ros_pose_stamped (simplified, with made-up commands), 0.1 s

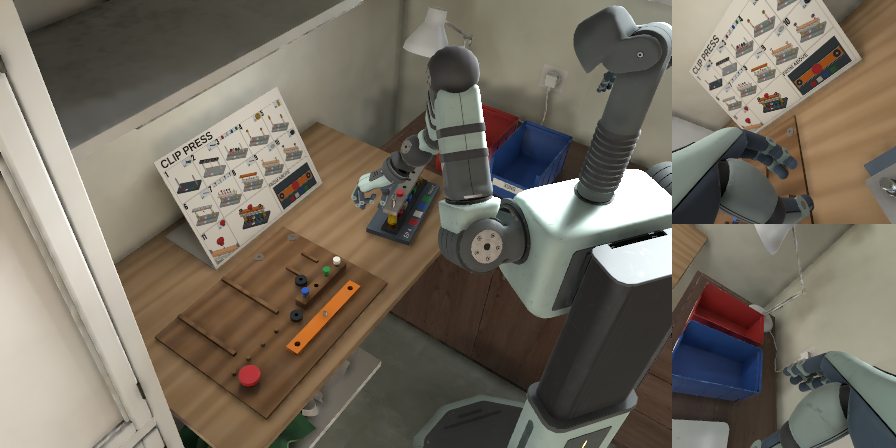R 428 -350 317, 0 0 -100, 100 0 0, 81, tips 13 -10 103, 18 89 104, 3 90 105, -11 90 102. L 424 270 143, -2 -1 -100, -47 -88 2, 27, tips 13 -19 104, 20 -59 106, 5 -60 105, -9 -33 55. Base. Camera -575 667 1091, 69 -21 -69, -30 -95 0
right_pose: {position: {x: 0.4278, y: -0.3495, z: 0.3173}, orientation: {x: -0.707, y: -0.707, z: 0.001, w: 0.001}}
right_gripper: {position: 0.0806}
right_thumb: {thumb_x: 0.0126, thumb_y: -0.0104, thumb_z: 0.1033}
right_index: {index_x: 0.0177, index_y: 0.0890, index_z: 0.1043}
right_middle: {middle_x: 0.0033, middle_y: 0.0896, middle_z: 0.1053}
right_ring: {ring_x: -0.0105, ring_y: 0.0899, ring_z: 0.1022}
left_pose: {position: {x: 0.4242, y: 0.2702, z: 0.1433}, orientation: {x: 0.970, y: -0.241, z: -0.011, w: 0.006}}
left_gripper: {position: 0.0274}
left_thumb: {thumb_x: 0.0129, thumb_y: -0.0193, thumb_z: 0.1043}
left_index: {index_x: 0.0200, index_y: -0.0591, index_z: 0.1057}
left_middle: {middle_x: 0.0049, middle_y: -0.0595, middle_z: 0.1052}
left_ring: {ring_x: -0.0085, ring_y: -0.0334, ring_z: 0.0554}
base: {forward: 0.0000, left: 0.0000, turn_left: 0.000}

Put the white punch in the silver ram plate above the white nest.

right_pose: {position: {x: 0.4277, y: -0.3498, z: 0.3173}, orientation: {x: -0.707, y: -0.707, z: 0.001, w: 0.000}}
left_pose: {position: {x: 0.3962, y: 0.3129, z: 0.1271}, orientation: {x: 0.983, y: -0.181, z: -0.002, w: 0.006}}
left_gripper: {position: 0.0275}
left_thumb: {thumb_x: 0.0127, thumb_y: -0.0189, thumb_z: 0.1043}
left_index: {index_x: 0.0200, index_y: -0.0590, index_z: 0.1057}
left_middle: {middle_x: 0.0049, middle_y: -0.0594, middle_z: 0.1053}
left_ring: {ring_x: -0.0085, ring_y: -0.0334, ring_z: 0.0555}
base: {forward: 0.0001, left: 0.0000, turn_left: 0.000}
